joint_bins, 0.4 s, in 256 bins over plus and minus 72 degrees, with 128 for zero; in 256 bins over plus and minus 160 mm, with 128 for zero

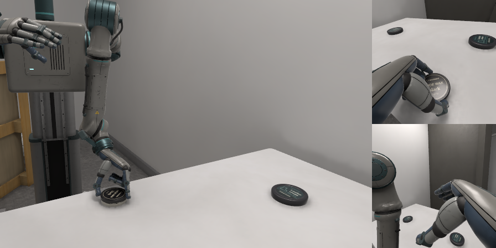R joints 149 65 39 137 71 -5 -99, 420 16 428, -3 83 -56, 79 37 50, 93, tips 15 -10 122, 21 103 119, 4 105 123, -13 105 119, -28 101 98. L joints 114 -8 11 120 21 64 28, 477 158 26, 45 -28 -85, -49 -87 2, 42, tips 18 -8 122, 15 -96 121, 7 -33 76, -8 -29 69, -17 -31 61. Torso joints 815. Camera 1262 39 465, -88 38 -27, 39 92 5

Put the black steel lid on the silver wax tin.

128 128 128 128 128 128 128 255 128 128 128 128 128 128 128 128 128 128 128 128 128 128 128 132 129 129 130 130 126 127 129 128 136 128 128 121 126 128 128 128 128 128 129 128 128 128 128
